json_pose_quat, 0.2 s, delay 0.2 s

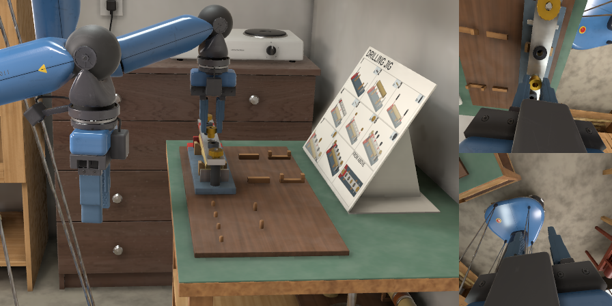R 244 -229 889, 0 0 -100, 0 -100 0, 46. L 386 324 859, 0 -1 -100, -99 -11 0, 23. Base. Camera 445 -1202 1295, -1 95 -31, 100 2 4
{"right": {"position": [0.244, -0.229, 0.889], "rotation": [0.001, 1.000, -0.002, 0.000], "gripper": 0.046}, "left": {"position": [0.386, 0.324, 0.859], "rotation": [0.004, 0.743, -0.669, 0.001], "gripper": 0.023}, "base": [0.000, 0.000, 0.000]}

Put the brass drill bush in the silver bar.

{"left": {"position": [0.386, 0.324, 0.853], "rotation": [0.003, 0.743, -0.669, 0.001], "gripper": 0.000}}
